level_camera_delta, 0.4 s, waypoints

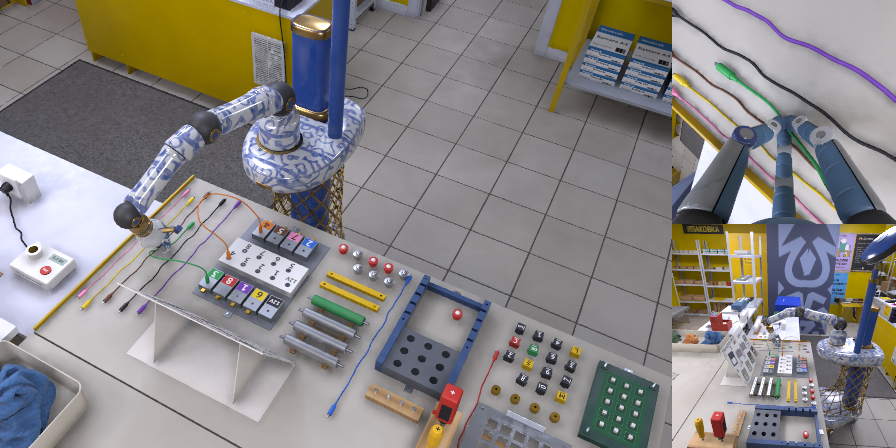R -466 1521 1336, 21 90 38, -44 44 -78, 0, tips 0 -5 148, 5 4 149, -8 5 149. Base. Camera 2382, 3 72 69, 100 -4 0

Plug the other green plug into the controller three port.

R500500500t500499496i498498495m504498495 B500500500
